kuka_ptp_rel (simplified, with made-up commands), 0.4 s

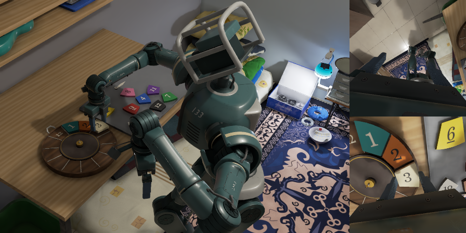R joints 40 65 -51 106 -110 88 81, 409 -351 63, -1 0 -100, -73 -69 1, 57. L joints 122 63 -85 118 -60 111 -118, 329 259 387, 0 0 -100, 0 -100 0, 110. Torso joints 376. Base. Camera 495 1154 1412, -20 -73 -65, -98 21 6

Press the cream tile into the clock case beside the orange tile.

R: PTP_REL {A1 -0.13, A2 -0.30, A3 -0.20, A4 -0.19, A5 -0.32, A6 -0.22, A7 0.10}
R: GRIP(46.7)
